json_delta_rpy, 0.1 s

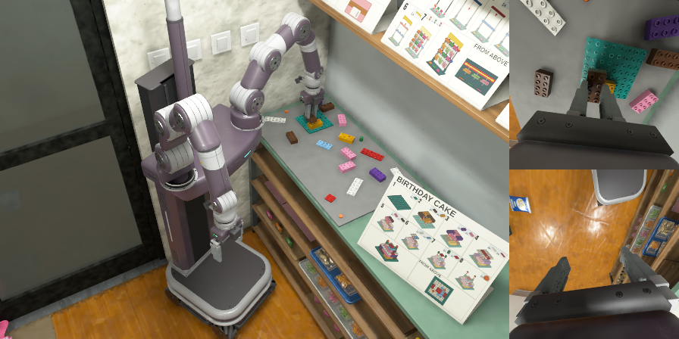R 326 -253 965, 0 0 -100, 0 100 0, 94. L 121 557 901, 1 0 -100, 42 91 0, 24. Base. Camera 977 -924 2231, -44 56 -70, 79 61 -2

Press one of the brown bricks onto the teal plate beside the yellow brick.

{"right": {"position": {"x": -0.3, "y": 0.2, "z": 0.2}}, "left": {"position": {"x": -8.5, "y": 4.6, "z": -1.9}, "grip": 0.15}}
